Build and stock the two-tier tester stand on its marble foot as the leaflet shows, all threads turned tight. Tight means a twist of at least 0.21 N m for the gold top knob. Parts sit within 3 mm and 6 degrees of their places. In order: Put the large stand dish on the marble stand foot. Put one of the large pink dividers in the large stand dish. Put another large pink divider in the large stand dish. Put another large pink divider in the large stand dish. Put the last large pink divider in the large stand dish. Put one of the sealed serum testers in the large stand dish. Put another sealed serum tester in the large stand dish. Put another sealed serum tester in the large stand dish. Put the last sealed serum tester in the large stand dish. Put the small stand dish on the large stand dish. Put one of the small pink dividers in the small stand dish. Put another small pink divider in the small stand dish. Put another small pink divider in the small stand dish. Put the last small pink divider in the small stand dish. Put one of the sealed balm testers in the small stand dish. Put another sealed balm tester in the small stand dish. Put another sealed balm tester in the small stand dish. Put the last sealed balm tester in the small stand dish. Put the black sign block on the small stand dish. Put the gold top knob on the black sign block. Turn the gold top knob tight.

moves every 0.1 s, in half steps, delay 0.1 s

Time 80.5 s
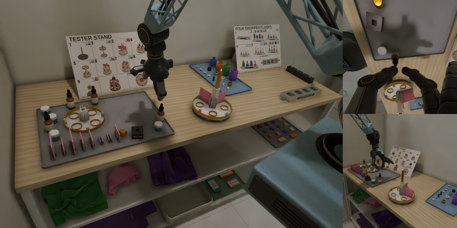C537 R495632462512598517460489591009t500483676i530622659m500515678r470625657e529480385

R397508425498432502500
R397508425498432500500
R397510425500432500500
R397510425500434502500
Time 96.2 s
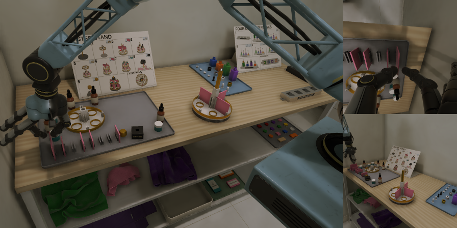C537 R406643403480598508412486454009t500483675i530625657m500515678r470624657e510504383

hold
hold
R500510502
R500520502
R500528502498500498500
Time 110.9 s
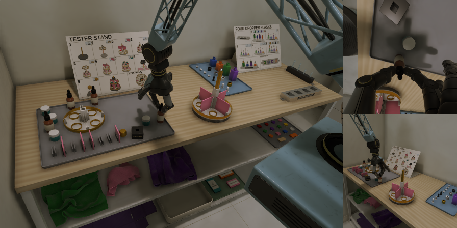C537 R501648463512598515433497574015t500479675i530610668m500518678r470609670e529486396

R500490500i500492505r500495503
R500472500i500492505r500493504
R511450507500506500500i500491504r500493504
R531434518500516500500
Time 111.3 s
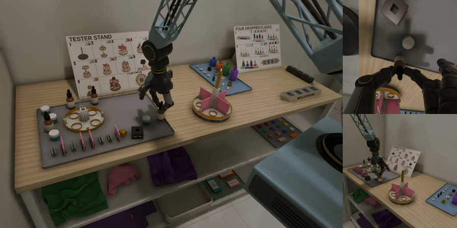C537 R501645463512598515433496574015t500479675i530601674m500518678r470603673e530484396

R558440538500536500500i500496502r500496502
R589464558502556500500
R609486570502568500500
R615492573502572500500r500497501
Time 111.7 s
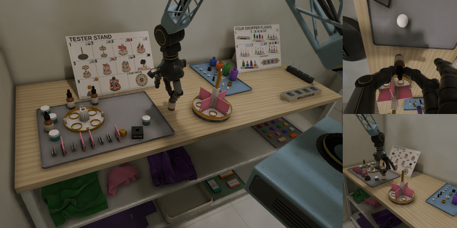C537 R515635472515598512459495591015t500479675i530595676m500518678r470599675e537478396

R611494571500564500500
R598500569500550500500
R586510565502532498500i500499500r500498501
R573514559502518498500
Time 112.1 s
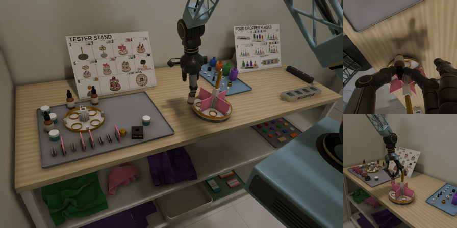C537 R537634486519598505500495600015t500479675i530595676m500518678r470596676e541480406

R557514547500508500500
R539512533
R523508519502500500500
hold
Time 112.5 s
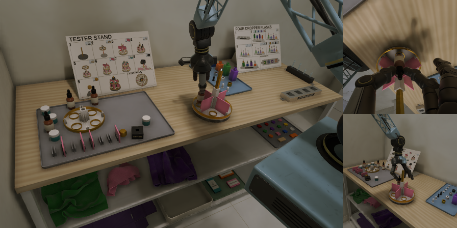C537 R548637495519598504506495600015t500479675i530594676m500518678r470595676e545484415

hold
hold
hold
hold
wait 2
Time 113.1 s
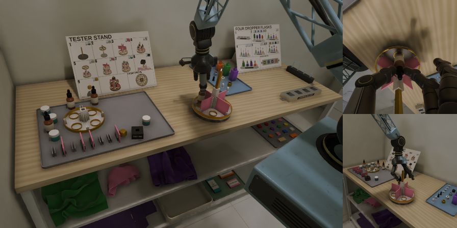C537 R549637495520598505505494600015t500479675i530594676m500518678r470595676e545484415

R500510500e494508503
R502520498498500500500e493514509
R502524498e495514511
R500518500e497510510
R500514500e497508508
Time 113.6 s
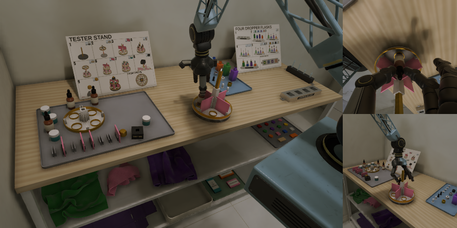C537 R549641495520598504505495600015t500479675i530594676m500518678r470595676e544486416

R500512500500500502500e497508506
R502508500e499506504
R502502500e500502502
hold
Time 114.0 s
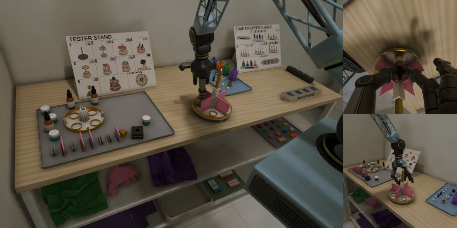C537 R549643495519598504505495600015t500479675i530594676m500518678r470595676e544488418

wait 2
Rt500509497m500485495
Rt500499500m500499500
Rm500501500
hold
R500502500t500499500
Rm500500499
Rt500495500i500502499m500505500r500502499
Rt500493500i500515492m500507500r500516492
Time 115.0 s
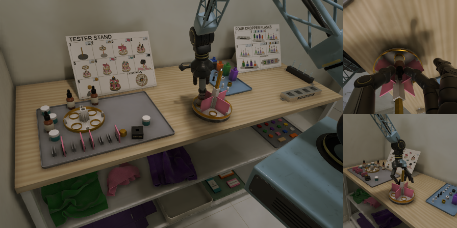C537 R549644495519598504505495600020t500477676i530594676m500520678r470595676e544488418

Rt500494500i500520489r500522487
Rt500498500i500520488m500503500r500520487
Ri500516489r500511491
Ri500511492m500499500r500509493
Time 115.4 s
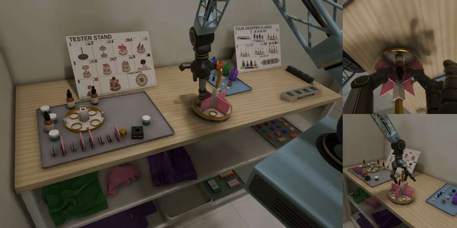C537 R549644495519598504505495600032t500471676i530615665m500527678r470615665e544488418

Ri500507494r500509492
hold
Ri500502498r500505496
R500490500i500504496r500505496
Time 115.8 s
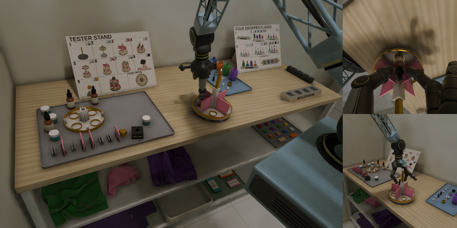C537 R549644495519598504505495600031t500472676i530621660m500526678r470622660e544488418

R500474500r500503497
R494454501r500501499
R480438501i500503497r500501499
R445440499500490500500
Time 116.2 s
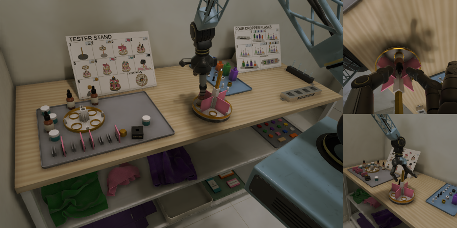C537 R548637495519598504505495600031t500472676i530622660m500526678r470623659e545485415

R404458495500468498500
R376480491500450498500
R363494489500438500500i500503497
R365500488500434500500
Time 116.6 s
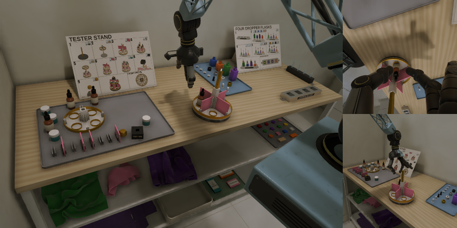C537 R528629494518598509480495598031t500472676i530621661m500526678r470623659e542482409

R367502486500432500500
R365504486500432500500i500503497
R365504486500432502500
R365504488500432502500i500503497
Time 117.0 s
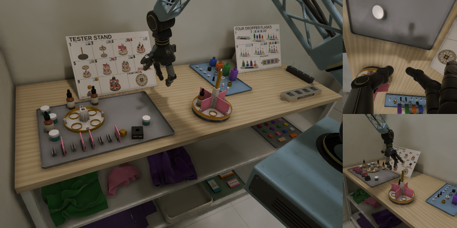C537 R499630492512598515436496576031t500472676i530619662m500526678r470623659e537485407

R365502488500432502500i500503497
R365504488500432502500i500503497
R365504488500432502500i500503497
R365504488500432502500
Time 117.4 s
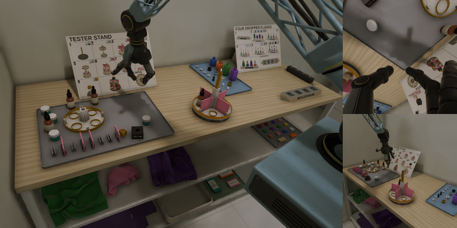C537 R470630490504598519407496536031t500472676i530617664m500526678r470623659e532492409

R365502488501432504500i500505496
R367502490501432504500
R368504492501434504500i500505496
R378508493500440502500i500505496
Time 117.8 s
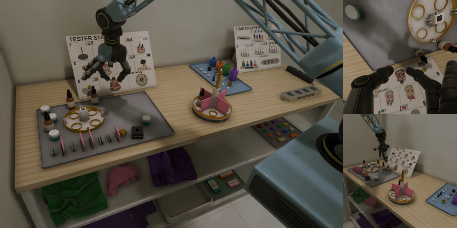C537 R442631488494598518401496487031t500472676i530620662m500526678r470623659e527503414

R394512492500448502500i500504496
R427516496501462504500
R465524499501480504500i500504496
R490522499i500503497
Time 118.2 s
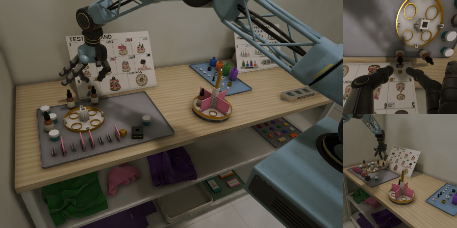C537 R422633486488598515411496455031t500472676i530621661m500526678r470623659e521520419

R500512500
hold
Ri500503497
hold
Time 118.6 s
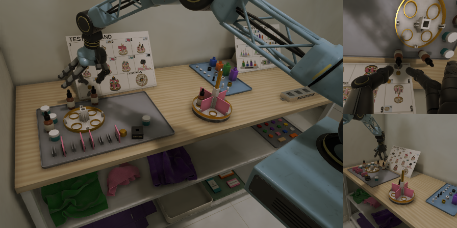C537 R422636486487598515411495454031t500472676i530620661m500526678r470623659e520522420

Ri500503497
Ri500503497
Ri500506494
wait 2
R502516500502500498500
R502534500
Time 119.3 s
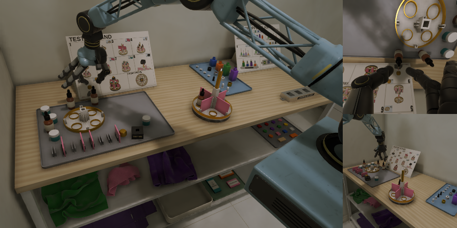C537 R422636487487598515411495455031t500472676i530619662m500526678r470623659e521522420

R500548500
R500546500
R500538500
R500528500
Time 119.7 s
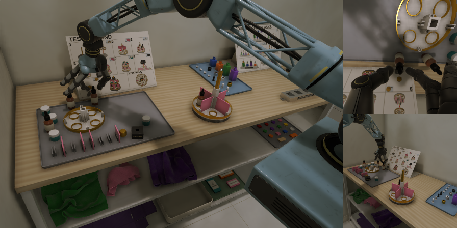C537 R422645487488598516411496455031t500472676i530619662m500526678r470623659e519527420

R500516500
R500504500500500500500
hold
hold
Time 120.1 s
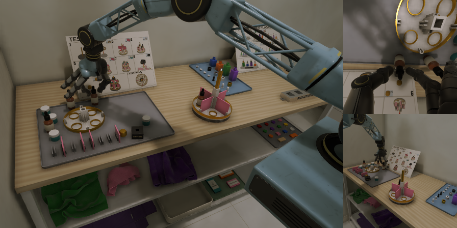C537 R422648487488598516411496455031t500472676i530619662m500526678r470623659e518529420

Rt500502500m500498500
Rt500505500m500495500
Rt500508500m500492500
Rm500495500
Rt500505500m500495500
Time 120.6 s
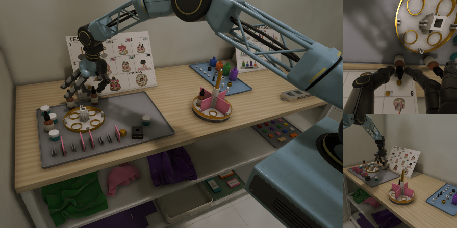C537 R422648487488598516411496455023t500476676i530619662m500521678r470623659e518529420

Rt500503499m500495498r500501499
Rt500509496i500503498m500483493r500498501
Rt500516493i500499501m500474488r500495504
Rt500518492i500495504m500472487r500492506
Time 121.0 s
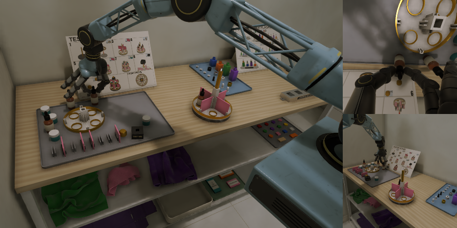C537 R422648487488598516411496455017t500479676i530619662m500519678r470621660e518529420

Ri500491506m500472487r500494505
Ri500492506r500496503
Ri500493505r500498501
Ri500492505
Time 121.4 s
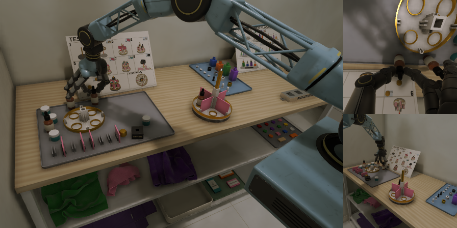C537 R422648487488598516411496455015t500480675i530612667m500518677r470611669e518529420

R500496500i500495503r500498501
R500482500i500496502r500495503
R504462499i500496502r500494503
R518436500500496500500
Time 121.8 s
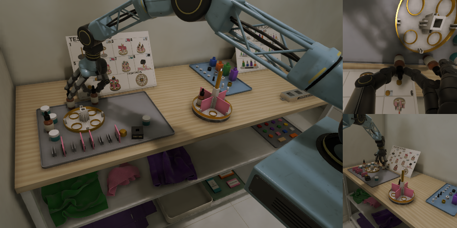C537 R422647487488598516411496455015t500480675i530605672m500518677r470607670e518529420

R536422499500494500500i500495502r500496502
R570430498500488500500i500496502r500495502
R600448496500482500500i500496502r500495503
R621458495498478500500i500495502r500495502
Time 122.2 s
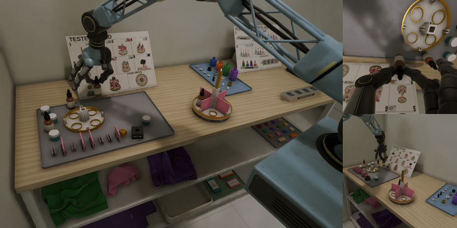C537 R429634486487598516413496450015t500480675i530599674m500518677r470601674e525513420

R626458495498478498500
R629458496498476498500e592410507
R626458495498476498500r500499500e596418505
R629456496498478498500
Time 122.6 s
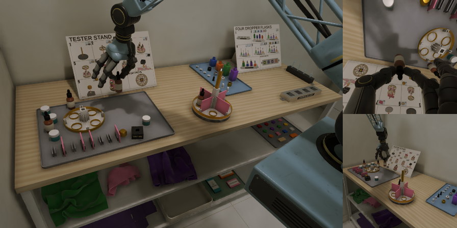C537 R455625485484598513423496437015t500480675i530594676m500518677r470596676e544491422

R629456496498478498500
R629458496498476500500
R629458496498476500500
R627458499498478498500
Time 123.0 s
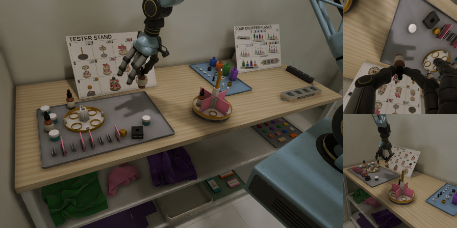C537 R481616483482598511434496425015t500480675i530594676m500518677r470595676e566476422

R625460497498478498500
R621462495498478498500e590456481
R619462498498478498500e586460476
R615460498498478500500e586464476
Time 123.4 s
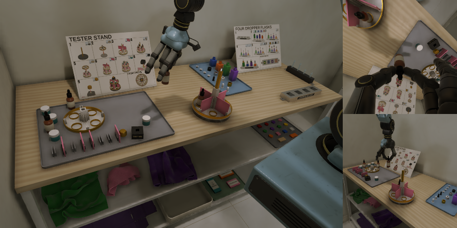C537 R507608482481598508447496415015t500480675i530594676m500518677r470595676e587465419

R613462499498480500500
R613462499498480498500
R611464497498480498500
R611464497498480500500
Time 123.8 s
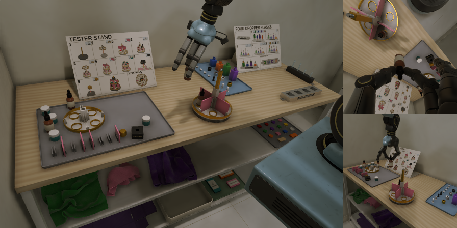C537 R531600481480598505461496408015t500480675i530594676m500518677r470595676e604458412

R613464497498480500500
R613462499498480500500
R613466499498478498500
R617468500498478498500
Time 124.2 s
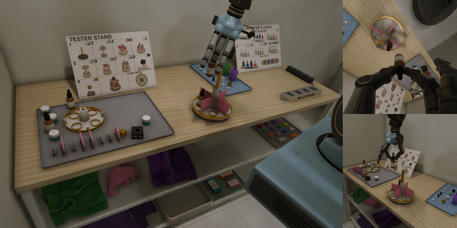C537 R554592479479598501475496403015t500480675i530594676m500518677r470595676e618453403

R614488504498480500500
R603514512498482500500
R575544518498486500500
R543564522498492498500
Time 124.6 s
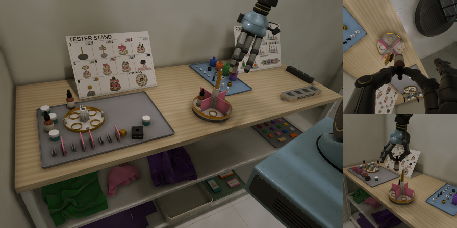C537 R577590480479598498489496401015t500480675i530594676m500518677r470595676e629451398

R519570522500496498500
R507570519
R500566518
R498566516500500500500
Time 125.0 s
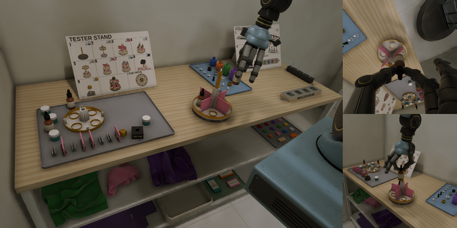C537 R583604484480598496494495400015t500480675i530594676m500518677r470595676e634458410

R497564519
R499564518
R499564518
R496566517
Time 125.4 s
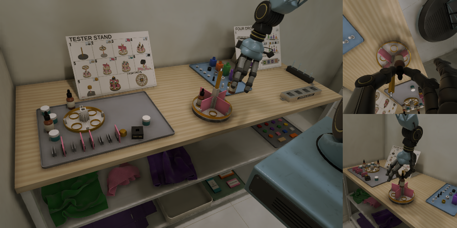C537 R583618488480598495494494400015t500480675i530594676m500518677r470595676e635466421

R496566517
R498564516
R500554516
R497538510
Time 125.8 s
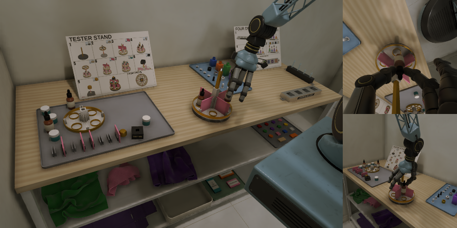C537 R582632492480598495494494400015t500480675i530594676m500518677r470595676e635475432

R499522504
R500508500
hold
hold
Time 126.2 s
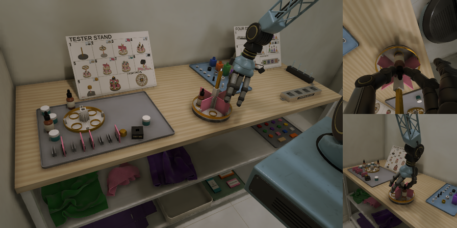C537 R582638493480598496494494400015t500480675i530594676m500518677r470595676e634479436

hold
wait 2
R498510500
R498520500
R498524500
